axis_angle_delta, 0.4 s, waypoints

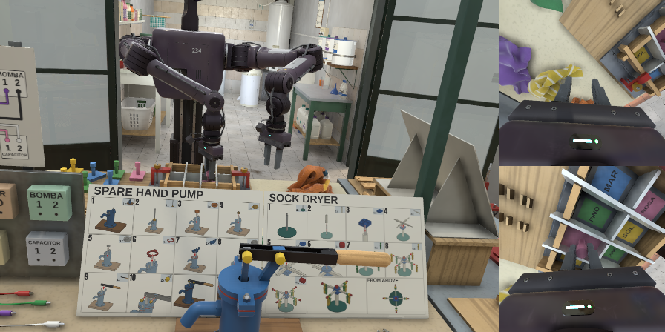R 362 108 96, 0 0 -100, -87 -50 0, 21. L 485 323 194, 0 0 -100, -78 -63 0, 38. Base. Camera 1819 78 664, -93 12 -34, 9 99 8

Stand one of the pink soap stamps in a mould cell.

right position: 0.0 -0.1 -0.1; rotation: -0.57 -0.81 0.15 0.3; gripper: 3.6
left position: 0.0 0.0 0.0
base: 0.0 0.0 0.0
